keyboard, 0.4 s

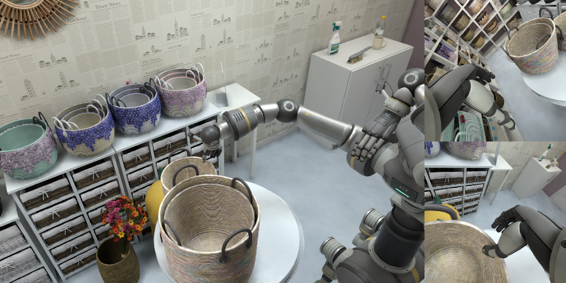R -52 901 1052, -29 96 -3, 42 15 89, 38, tips 13 14 105, 18 64 105, 3 64 105, -10 65 102, -24 66 92. L 412 583 702, 0 100 0, 84 0 54, 81, tips 13 10 103, 18 -89 104, 3 -90 105, -11 -90 102, -24 -88 86. Camera 1935, -2 61 79, 100 3 0

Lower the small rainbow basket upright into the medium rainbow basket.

R> a1 f43 w3 x12 thumb 0 2 0 index 0 -4 0 middle 0 -3 0 ring 0 -3 0 little 1 -4 0
